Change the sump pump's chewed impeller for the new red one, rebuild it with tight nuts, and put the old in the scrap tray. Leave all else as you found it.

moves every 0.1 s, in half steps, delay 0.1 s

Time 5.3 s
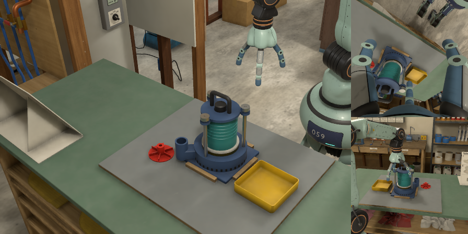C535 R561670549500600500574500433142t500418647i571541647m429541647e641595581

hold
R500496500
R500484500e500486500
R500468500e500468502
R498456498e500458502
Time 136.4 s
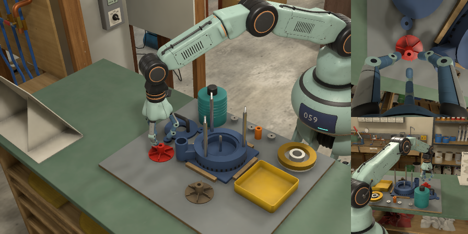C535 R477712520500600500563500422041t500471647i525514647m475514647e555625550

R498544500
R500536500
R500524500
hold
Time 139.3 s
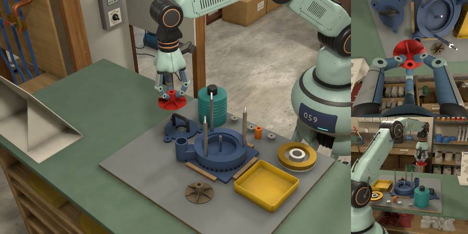C535 R493665517499600500519500402019t500484646i516509646m484509646e575595553

R596456483500528498500
R600480483500528498500
R600506483500526498500
R586532485500524498500
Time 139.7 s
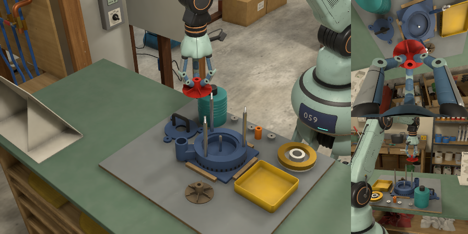C535 R512657514499600500500500400019t500484646i516509646m484509646e588584555

R562556489500522498500
R532572494500516498500
R510588498500508498500
R500600500t500511495m516490491
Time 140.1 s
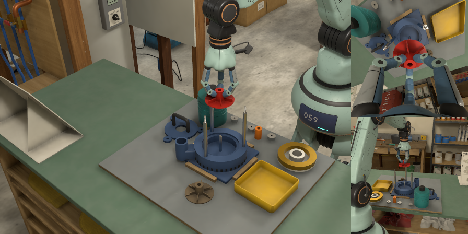C535 R526670512500600500483500401019t500484646i516509646m484509646e595580555

R500602500
R500596500
R500578500
R500552500
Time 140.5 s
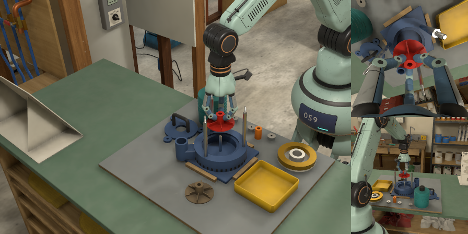C535 R526690512501600500483500401019t500484646i515509646m484509646e590584552

R500526500
R500508500
hold
hold
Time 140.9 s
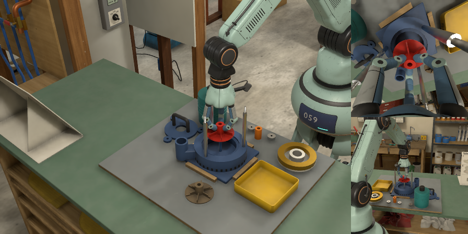C535 R526697512500600500483500401019t500484646i515509646m484509646e587587550

R500500500
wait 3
R500502502
R500506502
R500510502
R500510502
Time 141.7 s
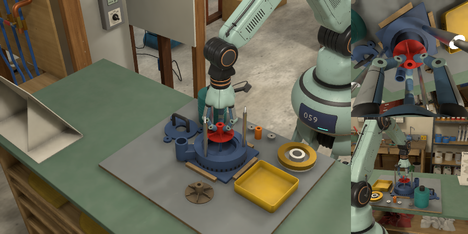C535 R526698512500600500483500401019t500484646i515509646m484509646e587587550

R500510502
R500510502
R500510500
R500508500
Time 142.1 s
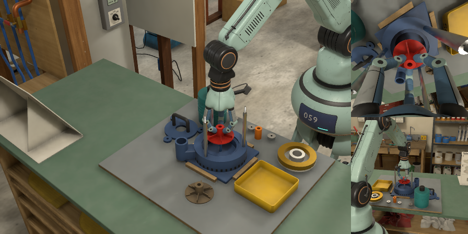C535 R526700512500600500483500401019t500484646i515509646m484509646e586587550

R500508500
R500510500
R500510500
R500508500
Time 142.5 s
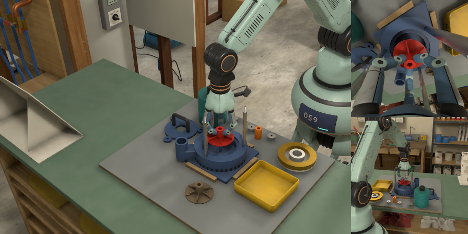C535 R526703512500600500483500401019t500484646i515509646m484509646e585588549

R500506500
hold
hold
R500502500
R500516500i486491493m517491491
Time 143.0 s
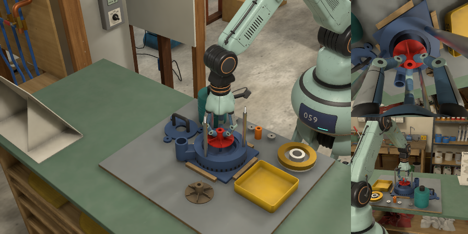C535 R526704512500600500483500401019t500484646i515509646m484509646e585589549

R500532500
R500544500
R500548500
R500540500
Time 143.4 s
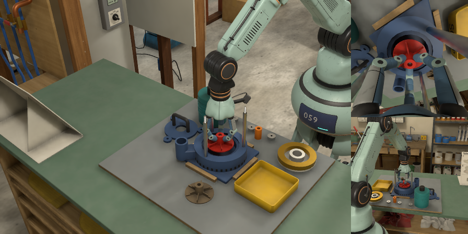C535 R526711512500600500483500401019t500484646i516508646m484509646e582592547

R500530500
R500514500
R500504500i484493492
R500502500
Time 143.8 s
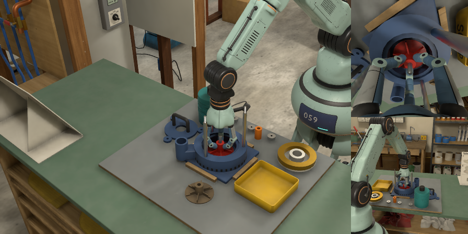C535 R526716512500600500483500401019t500483646i516508646m484509646e580594546

hold
Rt500508496i488494494m512493493
Rt500503499i496498498m504497498
Rt500499500i501500500m499500500
Rt500497500i503502500m497502500
Rt500495500i504503500m496503500
Rt500490500i507505500m492505500
Rt500492500m494503500
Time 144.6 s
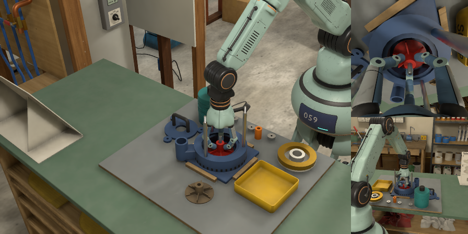C535 R526716512500600500483500401027t500479646i519510646m481511646e580594546

Ri504503500
R500496500
R500480500
R500458500m500500501
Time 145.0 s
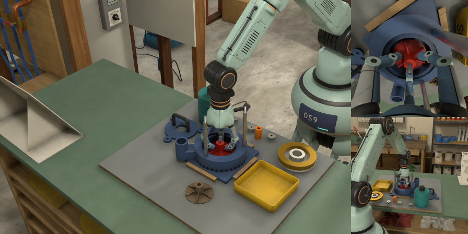C535 R526715512500600500483500401039t500472646i524514646m476514646e581593546

R500432500
R500410500t500493500i506503500m494504500
R500398500t500481500i516509500m484510500
R500394500t500470501i526515501m474515500
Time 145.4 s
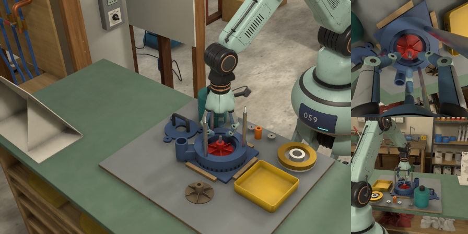C535 R526697512500600500483500401051t500466646i529516646m471517647e588586551

R500392500t500464500i532519500m468519500
R502392500t500473500i528517500m472516500
R506400500t500481499
R514408498
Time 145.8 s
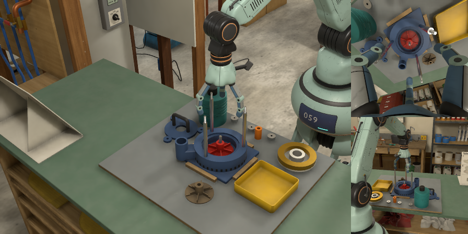C535 R526676512500600500483500401121t500432647i560535647m440535648e594581554

R540426494
R566444489
R588468487
R602490485
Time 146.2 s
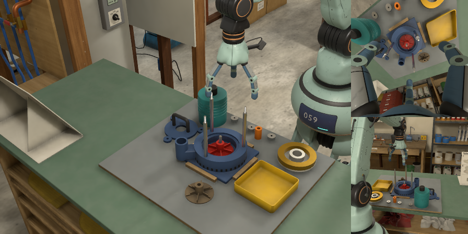C535 R539661511500600500483500401133t500425646i564538647m436537647e607574560

R604512485
R600526485
R596540485
R590552487
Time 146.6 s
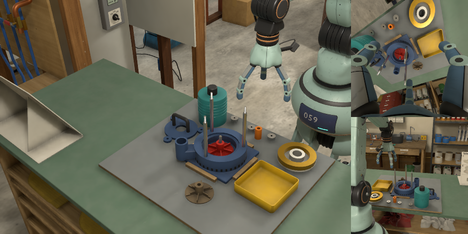C535 R559665508499600500483500401133t500425646i564538647m436537647e616570564

R582564489
R574574489
R564584489
R554590492
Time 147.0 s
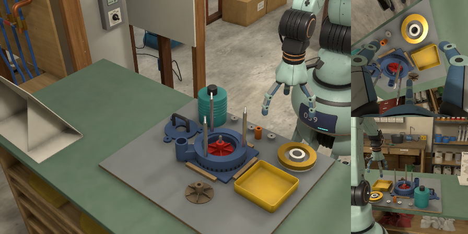C535 R578682505500600500483500401133t500425646i564538647m436537647e620570563

R542594494
R534600494
R520594496
R510584498
